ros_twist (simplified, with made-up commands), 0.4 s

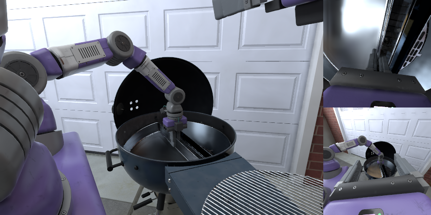R 381 -197 1099, 21 97 -9, 96 -19 20, 94. L 546 307 602, 0 1 -100, 100 -8 0, 8. Camera 115 -429 1050, 43 85 -31, 89 -46 -3

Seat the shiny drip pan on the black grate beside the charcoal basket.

right_twist: {linear: {x: 0.000, y: 0.000, z: 0.000}, angular: {x: 0.00, y: 0.00, z: 0.00}}
right_gripper: {position: 0.094}
left_twist: {linear: {x: 0.006, y: -0.001, z: -0.050}, angular: {x: 0.00, y: 0.01, z: 0.02}}
left_gripper: {position: 0.000}
